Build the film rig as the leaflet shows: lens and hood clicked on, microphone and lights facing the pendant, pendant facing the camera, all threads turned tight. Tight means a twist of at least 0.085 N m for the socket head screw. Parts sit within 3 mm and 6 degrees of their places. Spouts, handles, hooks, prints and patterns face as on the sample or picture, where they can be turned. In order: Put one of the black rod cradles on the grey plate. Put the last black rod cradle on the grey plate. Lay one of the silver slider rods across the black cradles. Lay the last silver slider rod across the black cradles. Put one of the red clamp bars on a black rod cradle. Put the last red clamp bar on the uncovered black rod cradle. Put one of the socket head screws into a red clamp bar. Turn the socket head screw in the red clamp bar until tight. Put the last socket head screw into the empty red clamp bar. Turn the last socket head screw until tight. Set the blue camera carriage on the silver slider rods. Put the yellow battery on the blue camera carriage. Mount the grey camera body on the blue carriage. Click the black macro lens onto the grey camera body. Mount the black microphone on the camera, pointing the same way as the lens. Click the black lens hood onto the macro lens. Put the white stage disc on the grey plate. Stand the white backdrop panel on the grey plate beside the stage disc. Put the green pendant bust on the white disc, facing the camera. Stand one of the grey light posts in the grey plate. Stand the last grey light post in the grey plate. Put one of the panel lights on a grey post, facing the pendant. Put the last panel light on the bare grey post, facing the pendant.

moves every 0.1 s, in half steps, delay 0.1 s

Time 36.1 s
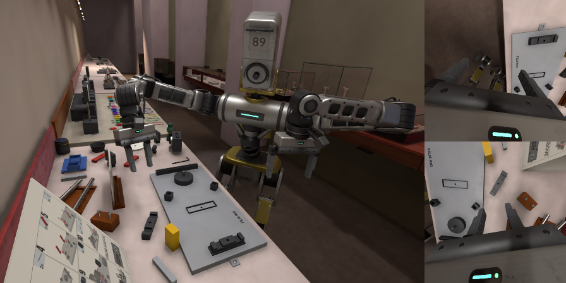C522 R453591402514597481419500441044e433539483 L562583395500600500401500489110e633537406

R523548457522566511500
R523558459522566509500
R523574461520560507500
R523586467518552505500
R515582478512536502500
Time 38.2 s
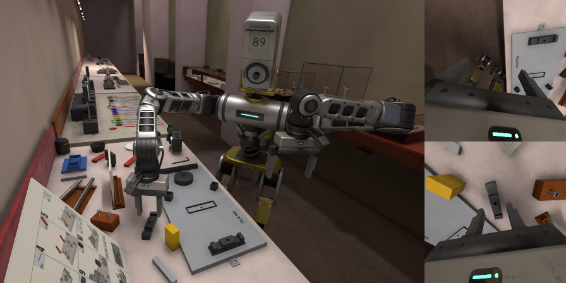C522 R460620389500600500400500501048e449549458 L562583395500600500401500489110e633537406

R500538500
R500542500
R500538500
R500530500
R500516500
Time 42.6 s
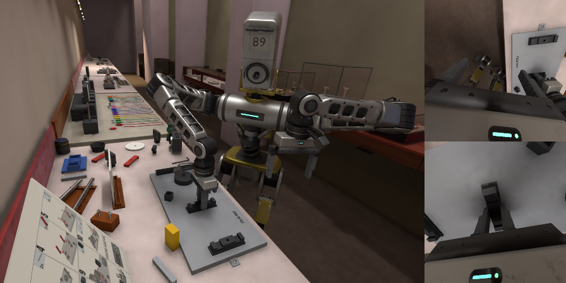C522 R499627412500600500456500590024e456536457 L562583395500600500401500489110e633537406

R500502500500500500517
R500500500
R500490500
R500476500
R496456500
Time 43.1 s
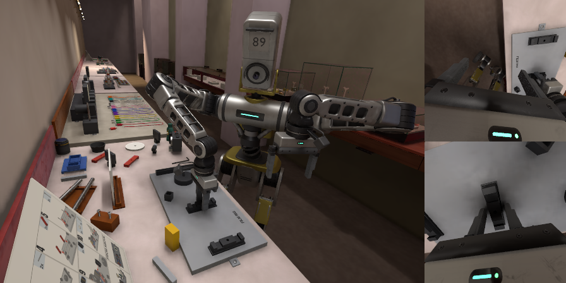C522 R499625412500600500456500590041e456535457 L562583395500600500401500489110e633537406

R490438502500498502500
R464430505498492504500
R436430510496484506500
R410436513496478508500
R395446517494474510500e452480573
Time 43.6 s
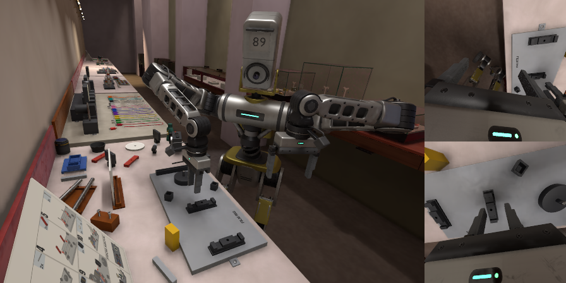C522 R487607414496600497446501584041e448527469 L562583395500600500401500489110e633537406

R387454517494472512500e452488579
R385458517492472512500e454498579
R383464517492472510500e446522580
R381468517492470510500e448536581
R380474515490470510500e458536577
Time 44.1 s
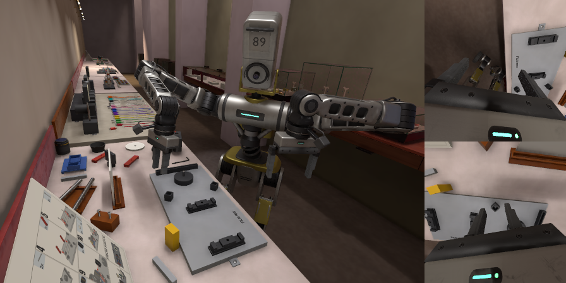C522 R459597418490599488428501569041e437527487 L562583395500600500401500489110e633537406

R382476513490470510500e468530575
R382480515490470510500e474530569
R382484515488470510500e476542563
R380488513488470508500e478550557
R380494513488468508500e485544546
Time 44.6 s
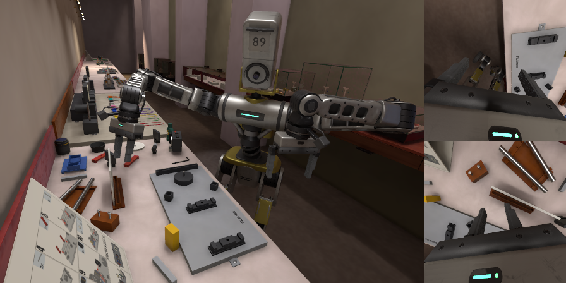C522 R423591422487595473410501544041e427540509 L562583395500600500401500489110e633537406

R380500513488468506500e491534536
R382506511486470506500e495524526
R384516509486470506500
R388528505486470506500
R400546501488472504500
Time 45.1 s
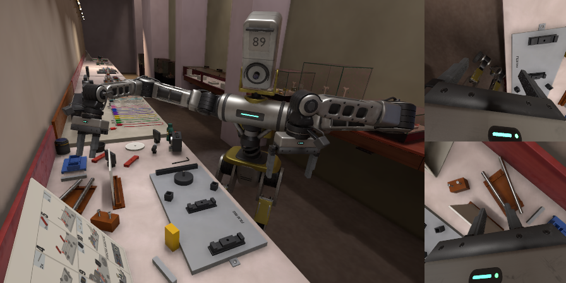C522 R391595425493591458402501517041e425548514 L562583395500600500401500489110e633537406

R416560496490478502500
R446564490494486502500
R474560489496492502500
R492544488
R498528488
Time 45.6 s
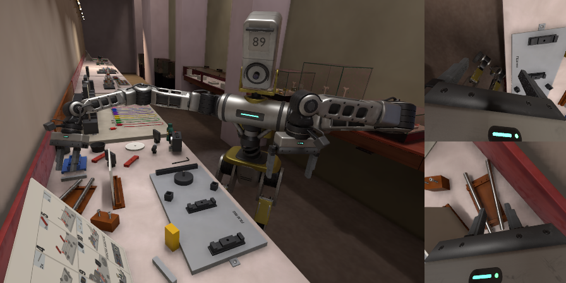C522 R378610424498588453400500505041e424554506 L562583395500600500401500489110e633537406

R500512490
hold
hold
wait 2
R500508496
R500518490
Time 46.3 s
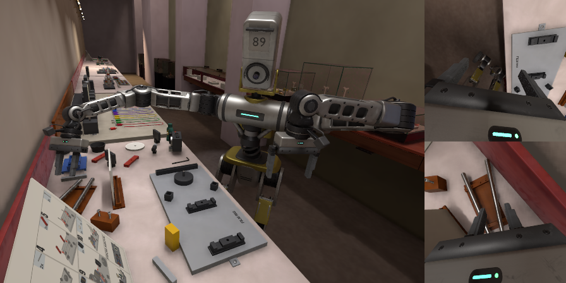C522 R378611422498588453400500506041e424555504 L562583395500600500401500489110e633537406

R500526484
R499532482
R499534480
R501534482
R501532482
